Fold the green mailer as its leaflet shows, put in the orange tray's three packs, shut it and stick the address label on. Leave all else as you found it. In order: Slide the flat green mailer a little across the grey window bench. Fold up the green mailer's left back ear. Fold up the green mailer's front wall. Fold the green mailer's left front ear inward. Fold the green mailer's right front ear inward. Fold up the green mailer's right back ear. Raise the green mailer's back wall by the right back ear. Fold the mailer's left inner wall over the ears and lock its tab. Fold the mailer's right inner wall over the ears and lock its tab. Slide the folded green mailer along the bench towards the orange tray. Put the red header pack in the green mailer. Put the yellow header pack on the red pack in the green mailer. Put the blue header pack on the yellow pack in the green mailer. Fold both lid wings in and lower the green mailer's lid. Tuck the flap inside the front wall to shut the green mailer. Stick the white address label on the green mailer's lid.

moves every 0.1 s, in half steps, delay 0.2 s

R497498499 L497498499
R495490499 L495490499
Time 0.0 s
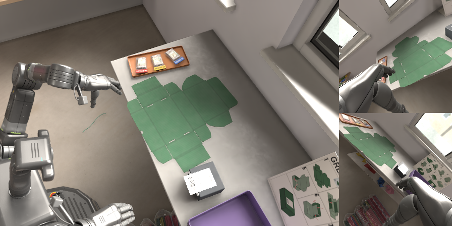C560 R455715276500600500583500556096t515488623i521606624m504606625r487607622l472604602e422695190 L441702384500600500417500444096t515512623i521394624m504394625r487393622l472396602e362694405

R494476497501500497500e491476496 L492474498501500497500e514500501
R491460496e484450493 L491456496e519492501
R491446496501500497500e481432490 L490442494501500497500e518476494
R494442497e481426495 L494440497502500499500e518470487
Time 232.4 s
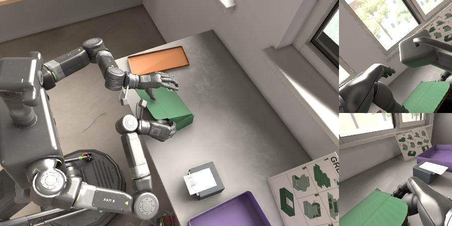C560 R505739374543568559582497443004t517533625i521553624m504552624r487551621l473553609e478735289 L498715399552585507416553488096t515510623i521395624m504394625r488393621l472395602e416713458

R476492459t498486499i500515501m500514501r500518501l498517500
R489492453t498481498i500519501m500518501r500520500l499517501e493490453 Lt500502499
R504490447t499482499i500520500m500519500r500519500l500519500e492484438
R517490442500498500500t499485500i500518500m500520500r500514500l501519500e487482426
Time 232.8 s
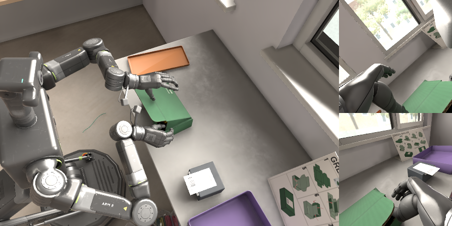C560 R501737366544568559582497443028t516523624i521565625m504565625r487566622l472567609e477736284 L498715399552585507416553488096t515512623i521395624m504394625r488393621l472395602e416713458

R525490444496494498500t500493501r500513500e482480421 L497500499t500500501
R537482464487472489500i500506500e479466413 L494508497
R543472491479446480500l501502499e476452410 L487518494
R546468508473432477500e477448421 L485526495500496500500
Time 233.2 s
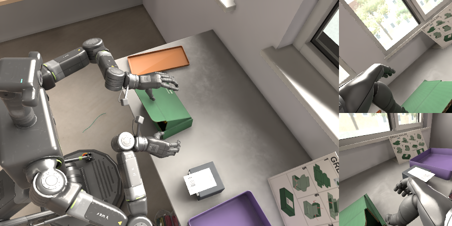C560 R505735355542568560584495446065t515506624i521586625m504586625r487585622l472588610e474732269 L498715399552585507416553488096t515512623i521395624m504394625r488393621l472395602e416713458

R543464519472430475500e480450442 L486526496500492500500
R544464523472428475500l499503499e487452461 L486528496500490500500t501501499
R541466527472428475500e497456479 L487526498500488500500
R540468530472428475500 L489528497500488500500
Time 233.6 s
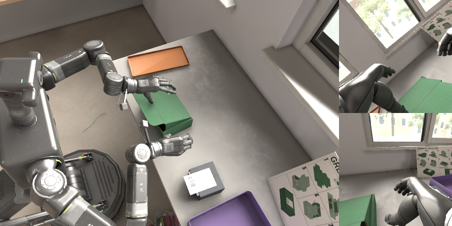C560 R514730357524575561596474493066t515506624i521587625m504587625r487588622l474586610e470722254 L496720398552585509416553485096t514511623i521395624m504394625r488393621l472395602e416716458

R536470534473428474500 L490526499500486500500
R530476540473430474500e528460532 L491526501500488500500t502500500
R523482547473434474500 L491524501501488497500t503499501
R510490561473434474500 L489524502501488497500t503499501
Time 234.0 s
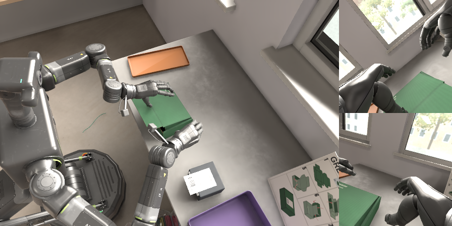C560 R522725362508584553580463547066t515506624i521587625m504587625r487588622l473587610e471714252 L494726398550585514418552477096t514511622i521395624m504394625r488393621l472395602e417719456

R499502574472432475500 L491526501500488500500t503498501
R492510586469430474500 L494520501
R488514590468430472500
R485516594468430472500 Lt502500499
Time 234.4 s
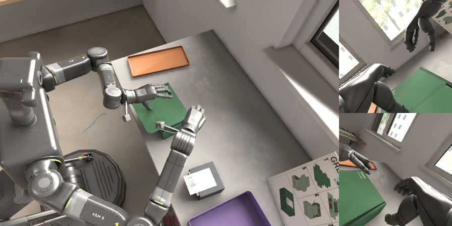C560 R524725375501593537541466585066t515506624i521587625m504587625r487588622l473587610e479709266 L492732398549585518420552471096t516509624i521395624m504394625r488393621l472395602e418722453

R484518592468430472500
R482522589472434475500
R483526582475442477500 Lt499502500
R482534561483458482500 Lt498503500
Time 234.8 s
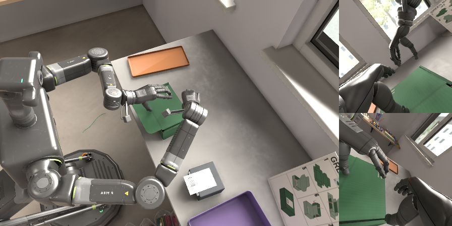C560 R522729393505599516489485598066t515506624i521587625m504587625r487588622l473587610e486706295 L492732398549585518420552471096t518508623i521395624m504394625r488393621l472395602e418723453

R483538538491476492500 Lt497503499
R491528517
R496510505499498498500 Lt498501499
Lt498500500
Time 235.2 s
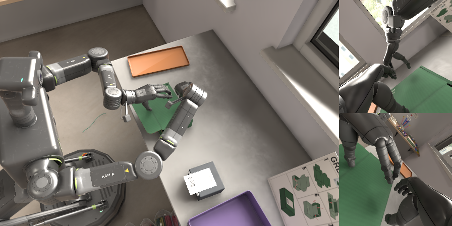C560 R519736405511599507462498593066t515506624i521587625m504587625r487588622l473587610e484704316 L492732398549585518420552471096t516509623i521395624m504394625r488393621l472395602e418723453

Lt499498501
hold
Lt500498501
hold
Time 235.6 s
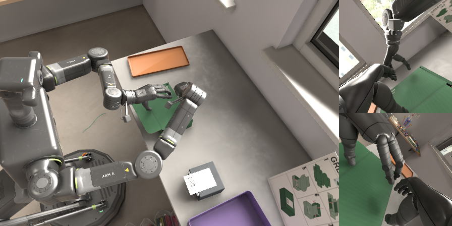C560 R519737405512599507462498592066t515506624i521587625m504587625r487588622l473587610e483704318 L492732398549585518420552471096t515509623i521395624m504394625r488393621l472395602e418723453

L500498500t500499500
hold
L500498500t500503500
Lt500505500e501494502
Lt500505499
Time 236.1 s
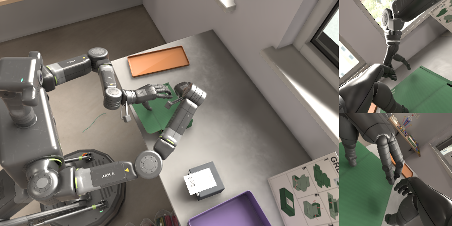C560 R519737405512599507462498593066t515506624i521587625m504587625r487588622l473587610e483704317 L493732398549585518420552471096t515507624i521395624m504394625r488393621l472395602e418723453

Lt500505498
R498502497 Lt500505498
R496514493499496498500e501502497
R495526491499494498500 Lt500505499
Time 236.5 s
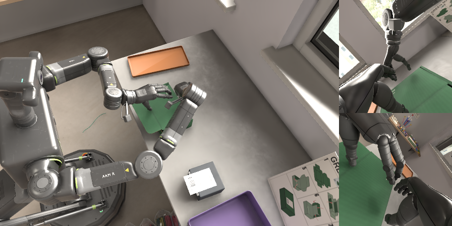C560 R519737405512599507462498593066t515506624i521587625m504587625r487588622l473587610e483704317 L493732398549585518420553471096t515510624i521395624m504394625r488393621l472395602e418722453

R496526493
R498526497500498500500 L494500497t500503499
R497522499 L482500492500502500500
R499528498 L471498487499506498500t500501499
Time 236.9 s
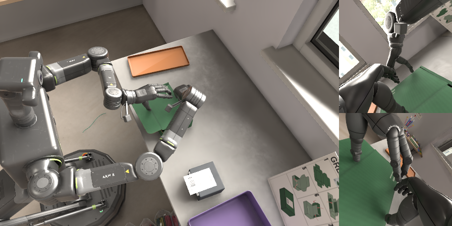C560 R518742404512599507460499591066t515506624i521587625m504587625r487588622l473587610e484706316 L493732398549585518420552471096t515513623i521395624m504394625r488393621l472395602e418722453

L468498484499506498500t500500499
R502528499t501502500 L469500486500506500500t500499501
L470502485501506502500
Rt501503500 L474508487500506500500t500499501
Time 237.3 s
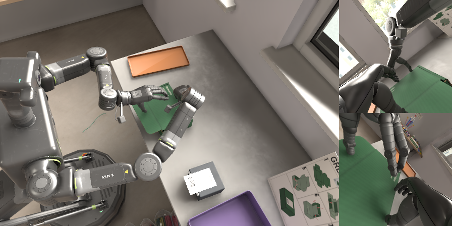C560 R518742404513599507459499591067t514505624i520586625m504587625r487588622l473587610e484707316 L487732396550585516420553473096t515514622i521395624m504394625r488393621l472395602e417723454

Rt501504501i501502501 L481518490e495506503
L488526495501502497500
Rt501505501 L491530496503500494500
Ri501503500 L491536496502500492500t500501500
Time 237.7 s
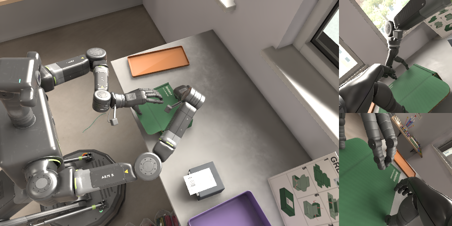C560 R518742404513599507459498591067t514504624i520586625m504587625r487588622l473587610e483707317 L482734393551585514419553476096t515513623i521395624m504394625r488393621l472395602e416725455

R501528497 L491540496502500492500
Rt501505500 L494540497503500494500t501504499
Rt502506500i502503500 L496540498
L500540500t501504499e491516501
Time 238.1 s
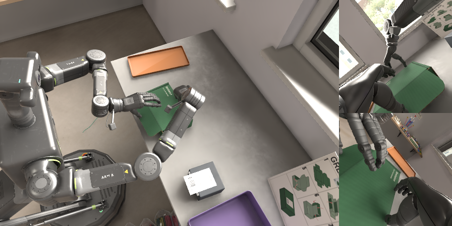C560 R518742404513599507459498591066t514505624i521586625m504587625r487588622l473587610e483707317 L480741392555582516421557477096t514510624i521395624m504394625r488393621l472395602e414729455

L501540502t501504499e490514503
Rt502506501 L505526504
R499528498 L510506506t500499500
R496528498 L514486508t500498501
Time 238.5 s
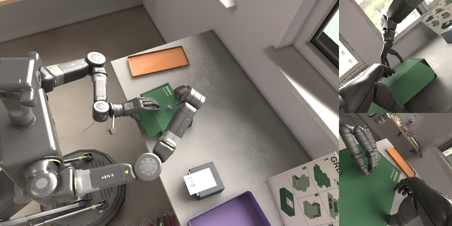C560 R518742404513599507460498591066t515506624i521587625m504587625r487588622l473588610e484707316 L479749392556581516422558478096t516515622i521395624m504394625r488393621l472395602e412733455

L518476511t499497501
R494528497 L519474512t499495502
L521474513t498492503
R491528496t507505501i503501501 L522472515t498490503
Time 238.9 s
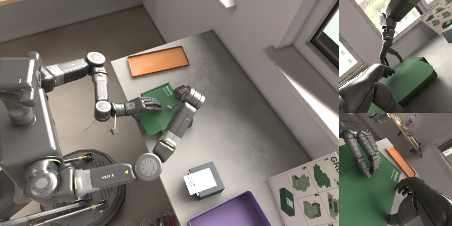C560 R518742404514599507460499592066t513507624i520588625m504587625r487588622l473588610e484707316 L481748393556581516422559478096t516518621i521395624m504394625r488393621l472395602e412733455

R488528495t510504501i504500501 L522472515t498488504
Rt512503501i504499501 L522474515t498487504e504478507
R485530495t513502501i505501501 L522474515t498487504e504478507
Rt510503500i504497500m500499500 L521476516t498486504e501482506
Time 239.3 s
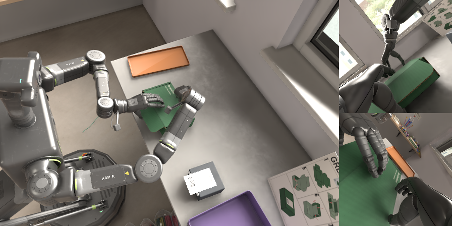C560 R519742404514599509460497592065t507509624i518590625m504587625r487588622l473588610e484707315 L485743394556581516422558478096t516518621i521395624m504394625r488393621l472395602e413730456

Rt509507500i504494500m500497500 Lt498485504e500490504
Rt509512500i504491501m500496500 Lt498485504
Rt510509501i505491501m500497500 Lt498486504
Rt510505501i505492501m501499500
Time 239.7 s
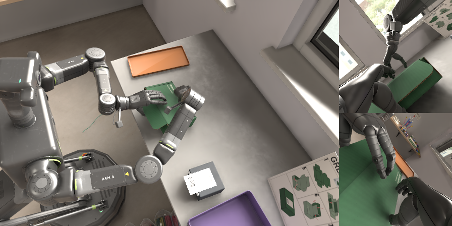C560 R518741404514599510460497592065t505509623i516592624m504587625r487588622l473588610e484707314 L487740396556581516422559478096t516515622i521395624m504394625r488393621l472395602e413727456

Rt511502501i505493501m501501500 Lt498490503
Rt511500501i505494501 Lt499491502
R484530493t511499501 L498494501
R481526490i506495501 L488492495t499492501
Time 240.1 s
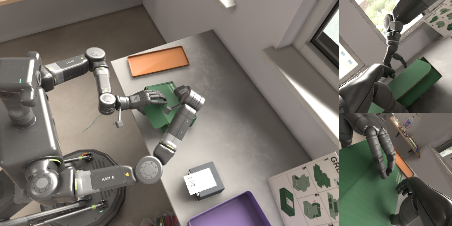C560 R518741404514598510460496592062t504511623i515591624m503585625r487588622l473588610e484708314 L487740396556581516422559478096t515511623i521395624m504394625r488393621l472395602e413727456

R480522489t511498502 L481490490t498494501
R480520489i505496501m500501500 L478490490t499496501
R481520488 L478488490t498498500
R483520487m500501500 L475488489t498499500
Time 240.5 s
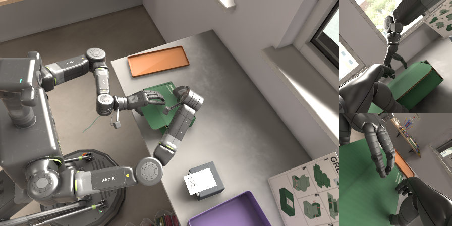C560 R516741403514599510460497592063t506510623i517590625m504585625r487588622l473588609e484708313 L485739394556581516422559478096t515508623i521395624m504394625r488393621l472395602e414727456

R486524487 L474488487
R489524488t506499500 L476486486t499499500e509492495
R491524489l500501500 L484480488499500503500t500499500
L492472493499500505500t501499500
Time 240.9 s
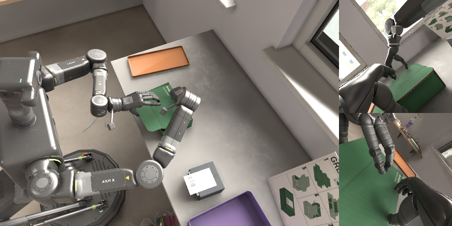C560 R513741401513599508459498591064t509509624i520589625m504586625r487588622l473589609e485708310 L479737392557581517422559478096t514509623i521395624m504394625r488393621l472395602e415728454

L503470501499500505500
Rt507498501 L516474507
L526484513499500503500t500499500
L531494517
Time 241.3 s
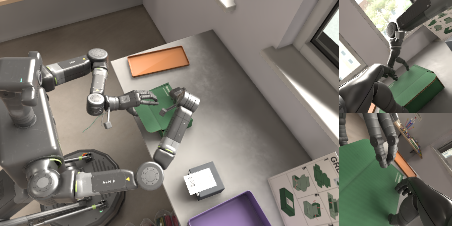C560 R513742401513599509459498591064t508510623i519590625m504586625r487588622l473589609e485709309 L478732391555582516421557477096t515509623i521395624m504394625r488393621l472395602e417725453

L525500515
hold
Lt499496501
hold
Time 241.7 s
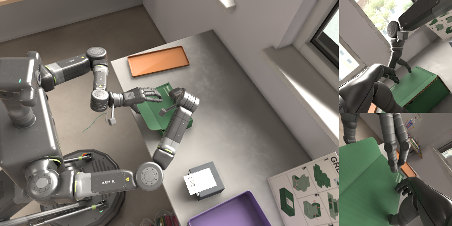C560 R513742401513599508459498591064t508509624i519589625m504586625r487588622l473589609e485709309 L482730393553583515420555477096t516512622i521395624m504394625r488393621l472395602e417723454

hold
Lt498495501
Lt498495501
hold
hold
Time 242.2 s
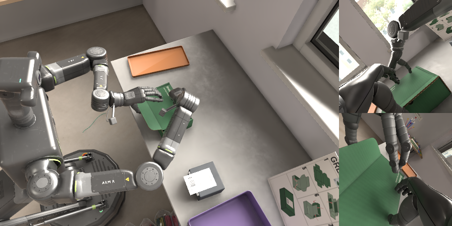C560 R513742401513599508459498591064t508509624i519589625m504586625r487588622l473589609e485709309 L482730393553583515420555477096t516512622i521395624m504394625r488393621l472395602e417723454

hold
Lt498496501
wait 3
Lt497495501
hold
hold
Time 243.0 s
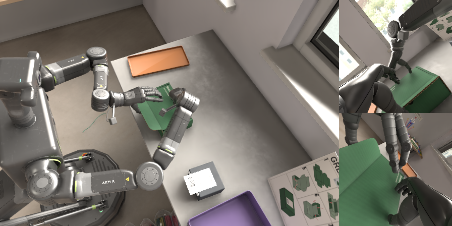C560 R513742401513599508459498591064t508509624i519589625m504586625r487588622l473589609e485709309 L482730393553583515420555477096t516512622i521395624m504394625r488393621l472395602e417723454

hold
hold
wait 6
Lt498496501
hold
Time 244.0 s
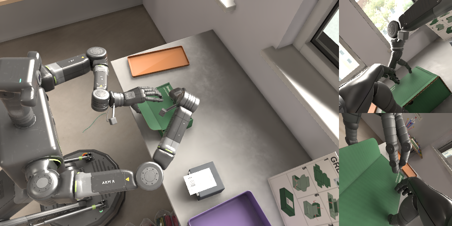C560 R513742401513599508459498591064t509509624i519589625m504586625r487588622l473589609e485709309 L482730393553583515420555477096t515512622i521395624m504394625r488393621l472395602e417723454

hold
hold
hold
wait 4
Lt499496500
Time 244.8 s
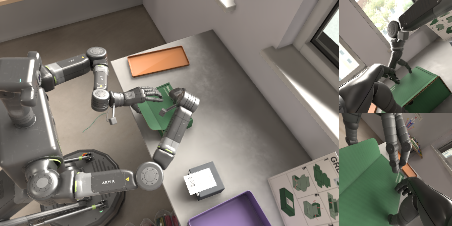C560 R513742401513599508459498591064t509509624i519589625m504586625r487588622l473589609e485709309 L482730393553583515420555477096t515512623i521395624m504394625r488393621l472395602e417723454

hold
hold
hold
hold
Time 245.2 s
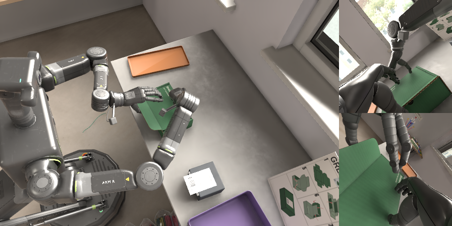C560 R513742401513599508459498591064t509509624i519589625m504586625r487588622l473589609e485709309 L482730393553583515420555477096t515510622i521395624m504394625r488393621l472395602e417723454

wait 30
L500500500
L485496495500502500500e501494502
L470490488e503492501
L464478486500504500500
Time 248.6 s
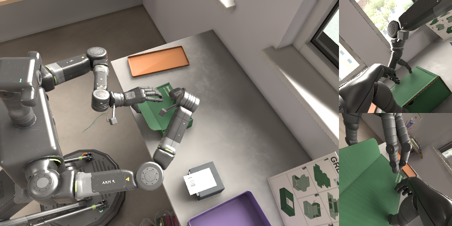C560 R513742401513599508459498591064t509509624i519589625m504586625r487588622l473589609e485709309 L482730393553583516420556477096t515510622i521395624m504394625r488393621l472395602e417724454

L472470488
L495470499t499499501
L518476508t501503501
L529494513t501504501
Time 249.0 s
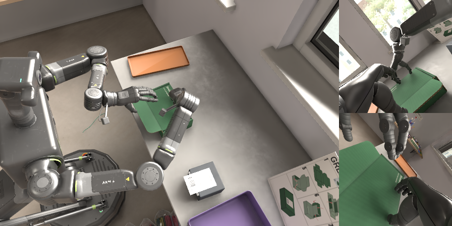C560 R513742401513599508459498591064t509508624i519589625m504586625r487588622l473589609e485709309 L476726391554583514420556479096t514508622i521395624m504394625r488393621l472395602e418721454

L527514514
L517528509
R498516497 L506534503
R498502497 L500538500e490516506
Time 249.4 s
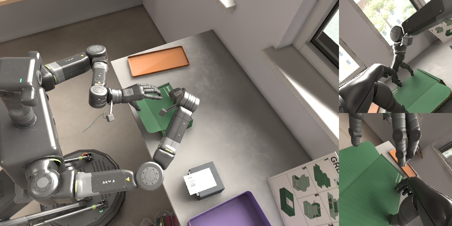C560 R513742401513599508459498591064t509508624i519589625m504586625r487588622l473589609e485709309 L482726394553583514420555478096t515512623i521395624m504394625r488393621l472395602e417721455

R501486497 L499534498
R505474501i501498500 L497522499
R511468507500502500500t501499500
R519482512
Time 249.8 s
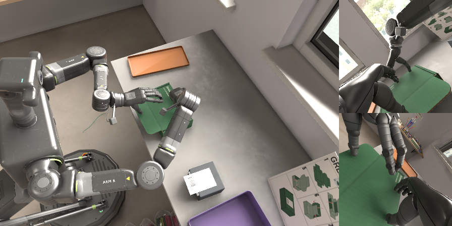C560 R513741400512599507459499591064t515508624i521587625m504586625r487588622l473589609e485708309 L482734394553583514420555478096t514512623i521395624m504394625r488393621l472395602e415724456

R525498515500502500500 Lt501501500
R521510513
R511518507
R504524502e499506505
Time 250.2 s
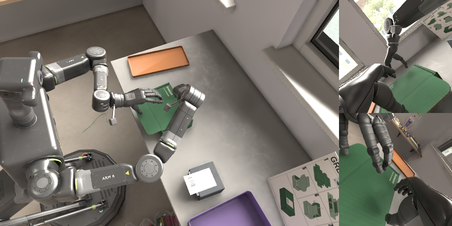C560 R518738403512599507460499592065t515507624i521587625m504586625r487588622l473589609e484705315 L482734394554583514420555478096t515511623i521395624m504394625r488393621l472395602e415725456

R499524498 L499502498t500502500
R501522497 L499514498502500496500
R499526498 L499528498503500494500
R499528498 L500538500503500489500
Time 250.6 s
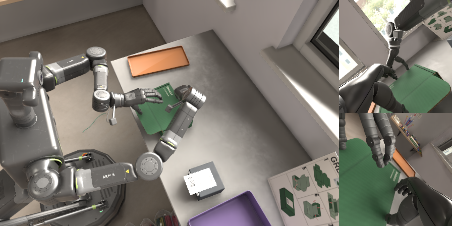C560 R519742404513599507460499592065t514507624i521587625m504586625r487588622l473589609e484706316 L482734394554583514420556479096t515511623i521395624m504394625r488393621l472395602e415725456

R501528497 L501538502502500487500t501503499
Rt502500501i501501501 L501538502504500486500
Ri502502501 L501538502504500486500e485522502
Rt503501501 L501538502503500489500t501504499e485518502
